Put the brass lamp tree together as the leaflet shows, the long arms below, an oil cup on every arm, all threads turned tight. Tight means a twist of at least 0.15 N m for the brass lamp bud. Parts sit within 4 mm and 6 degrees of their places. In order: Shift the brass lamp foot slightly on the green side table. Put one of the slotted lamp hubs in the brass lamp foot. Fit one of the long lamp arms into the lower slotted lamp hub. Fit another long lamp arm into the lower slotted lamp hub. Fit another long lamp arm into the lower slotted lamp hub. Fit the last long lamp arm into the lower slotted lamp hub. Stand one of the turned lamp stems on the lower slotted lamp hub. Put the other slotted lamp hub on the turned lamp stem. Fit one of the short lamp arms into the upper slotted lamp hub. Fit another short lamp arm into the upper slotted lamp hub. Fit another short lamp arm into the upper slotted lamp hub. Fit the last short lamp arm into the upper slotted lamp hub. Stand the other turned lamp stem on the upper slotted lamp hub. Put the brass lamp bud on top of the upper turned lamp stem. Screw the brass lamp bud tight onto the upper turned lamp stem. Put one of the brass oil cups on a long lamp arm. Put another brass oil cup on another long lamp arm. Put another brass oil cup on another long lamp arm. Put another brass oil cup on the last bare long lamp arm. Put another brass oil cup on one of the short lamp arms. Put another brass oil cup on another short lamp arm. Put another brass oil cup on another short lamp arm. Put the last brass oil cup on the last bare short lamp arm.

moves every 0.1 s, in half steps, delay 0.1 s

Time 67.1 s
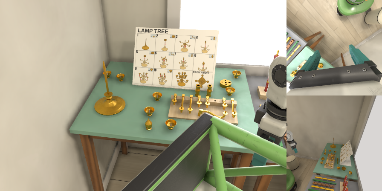C536 R573629359500600500433500426094e607577284

hold
R500494500
R500482500e500484500
R500468500e500468500
R500454500e500456500
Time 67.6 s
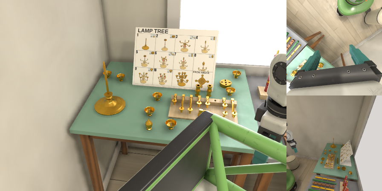C536 R573627359500600500433500426094e607576284

R500448500e498452499
R500450500e498454499
R500458500e500458500
R500458500e500458500
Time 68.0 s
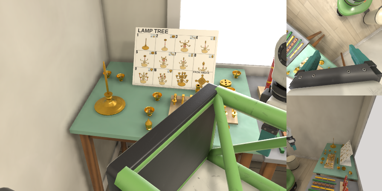C536 R573617359500600500433500426094e607566284

R500458500e500458500
R500458500e500458500
R500460500e500458500
R500464500e502462501
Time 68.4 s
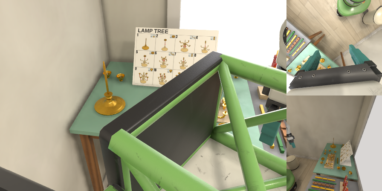C536 R573608359500600500433500426094e607557284

R500474500e503470500
Re503484500
hold
hold
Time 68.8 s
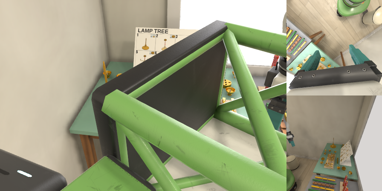C536 R573604359500600500433500426094e607551284

hold
hold
hold
B502498499
B506495496
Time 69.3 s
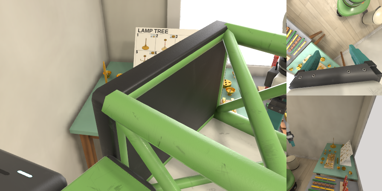C536 R573604360500600500433500426094e607551284

B512491492
B518486489
B523481486
R500500500 B528477483
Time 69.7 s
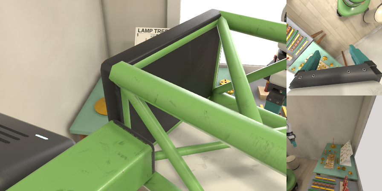C536 R576604368500600500431500427094e607551290

B533473479
B537470477
B540467475
B543465473
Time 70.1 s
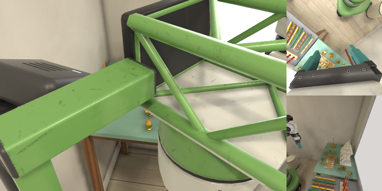C536 R582604387500600500427500432094e609551306

B545463472
B547462471
B547461471
B547461471
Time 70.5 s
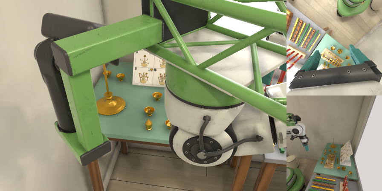C536 R593604411500600500421500439094e612551328

B546462471
B544464472
B541466474
B538469476
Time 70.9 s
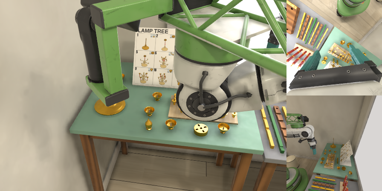C536 R606604435500600500416500446094e618551351

B535472479
B530475482
B525479484
B520484487
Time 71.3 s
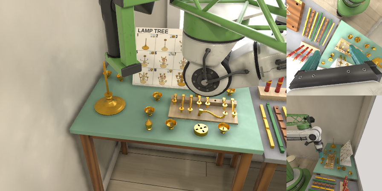C536 R616604452500600500413500451094e624551368

B515489491
B509493495
hold
hold
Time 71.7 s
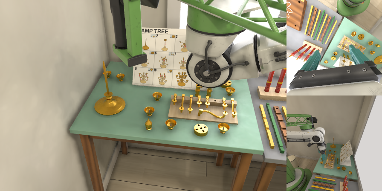C536 R620604458500600500412500453094e626551375

hold
hold
R483482503500494500500
R461464509500486500497
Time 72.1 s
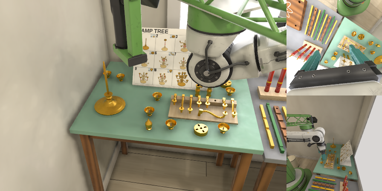C536 R620604458500600500412500453094e627551375

R426466518500478500500
R395482526500472500486
R375496531500464500500
R368506533500460500480
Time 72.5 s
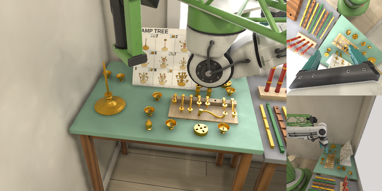C536 R603598462500600500421500438085e626547381

R367512535499454502500
R367516535499448502487e505502617
R367518535500440500500e507530641
R367518538502434501488e495532651
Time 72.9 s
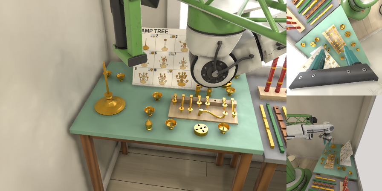C536 R576601469500600499447500415058e627544401

R367518538500428503500e472518652
R368520536499424502489e452508650
R369520534500420500500e437512649
R369520534502418501489
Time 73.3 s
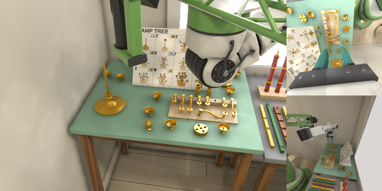C536 R548605477500600499497499400039e622548433

R368520533500418503500
R366520532502420501497
R365520531502424501500
R366520529502430501500
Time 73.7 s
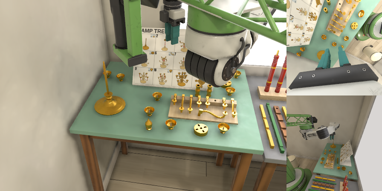C536 R521609484500600500553500415028e604551462

R367520528500436500500
R366520525500440500500
R366520522502448501500
R367522520500454503500
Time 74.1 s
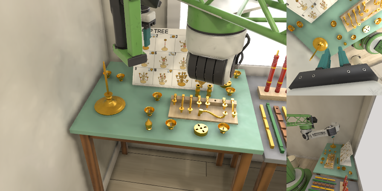C536 R493614489501600499585499448028e578555481

R366524519500460503500e372530538
R368530519502466501500e371534528
R379538514502472501500
R396544514502476501500
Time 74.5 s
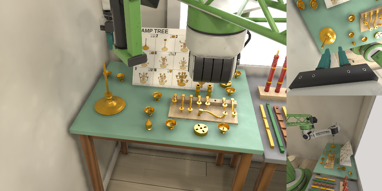C536 R465619493501600499596499473028e551561489

R431548510502484501500
R465544507
R491528506
hold
